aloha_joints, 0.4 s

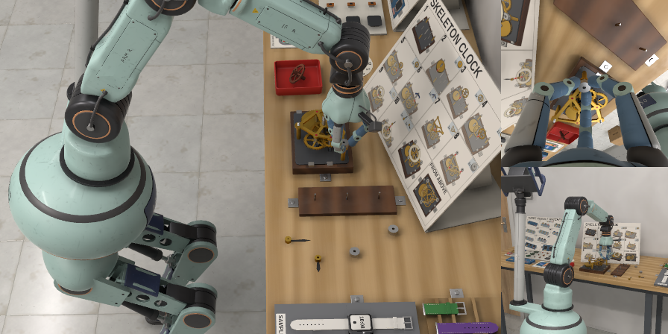R joints 9 14 94 2 61 167, 472 -72 81, 0 0 -100, -100 -5 0, 16, tips 0 -16 147, 15 6 147, -12 10 146. Torso joints 148. Base. Camera 302 -1231 1315, -2 66 -75, 100 -2 -4
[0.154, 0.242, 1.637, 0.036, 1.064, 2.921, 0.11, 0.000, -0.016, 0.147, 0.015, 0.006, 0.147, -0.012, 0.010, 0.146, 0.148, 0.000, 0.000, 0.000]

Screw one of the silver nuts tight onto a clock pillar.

[0.155, 0.244, 1.636, 0.036, 1.065, 2.923, 0.22, 0.000, -0.024, 0.147, 0.020, 0.011, 0.147, -0.020, 0.013, 0.146, 0.148, 0.000, 0.000, 0.000]
